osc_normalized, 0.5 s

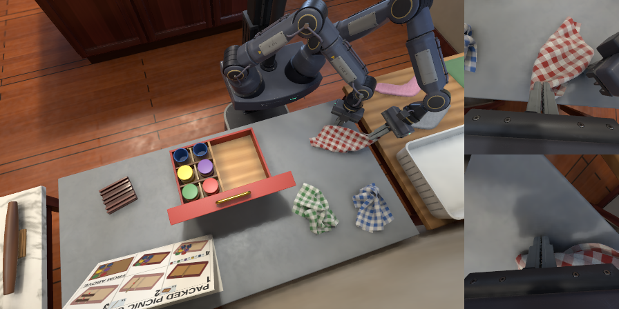R 402 160 813, 10 -10 -99, 71 71 0, 2. L 520 224 890, 0 -54 -84, -100 -1 0, 2. Base. Camera 759 -421 1730, -37 10 -93, 29 96 -2

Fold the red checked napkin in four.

[-0.023, 0.001, 0.070, 0.009, 0.009, 0.029, 1.00, -0.001, -0.009, 0.071, 0.056, -0.075, -0.145, 1.00, 0.000, 0.000, 0.000]
